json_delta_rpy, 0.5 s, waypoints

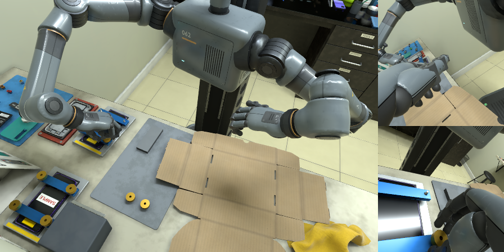R 504 -123 874, -1 1 -100, -87 50 1, 28, tips 16 24 123, 26 69 124, 6 69 124, -13 40 64. L 297 287 1004, -20 -11 -97, -11 99 -9, 0, tips 67 -95 79, 27 -81 105, 6 -85 111, -16 -79 106. Camera 755 349 1516, -55 -33 -77, -57 82 5

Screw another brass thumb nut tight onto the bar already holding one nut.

{"right": {"position": {"x": 1.7, "y": 1.4, "z": -1.1}, "rotation": {"roll": -0.3, "pitch": -0.5, "yaw": 67.8}, "grip": 0.30, "thumb": {"thumb_x": 0.1, "thumb_y": 0.3, "thumb_z": 0.0}, "index": {"index_x": -0.2, "index_y": -0.6, "index_z": -0.1}, "middle": {"middle_x": 0.0, "middle_y": -0.5, "middle_z": 0.0}, "ring": {"ring_x": 0.0, "ring_y": -0.3, "ring_z": 2.3}}, "left": {"position": {"x": -0.2, "y": 0.7, "z": -0.4}, "rotation": {"roll": -0.1, "pitch": 0.0, "yaw": 0.0}, "thumb": {"thumb_x": -0.5, "thumb_y": -0.3, "thumb_z": -0.1}, "index": {"index_x": 0.4, "index_y": 0.5, "index_z": 0.4}, "middle": {"middle_x": 0.0, "middle_y": -0.1, "middle_z": 0.0}, "ring": {"ring_x": 0.0, "ring_y": -0.1, "ring_z": -0.7}}}
